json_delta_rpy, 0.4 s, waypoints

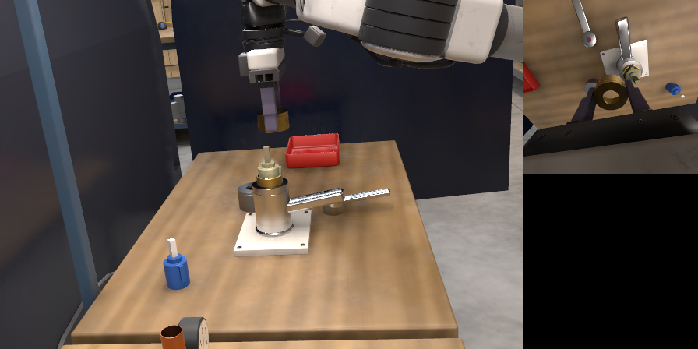R 749 -133 191, -1 0 -100, -2 100 0, 51. Base. Camera 598 829 431, 17 -93 -33, -98 -15 -10

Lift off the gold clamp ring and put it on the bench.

{"arm": {"position": {"x": -3.2, "y": -23.7, "z": -4.9}, "rotation": {"roll": -0.5, "pitch": -0.1, "yaw": -51.8}, "grip": 0.33}, "base": {"forward": -0.1, "left": 0.0, "turn_left": 0.0}}
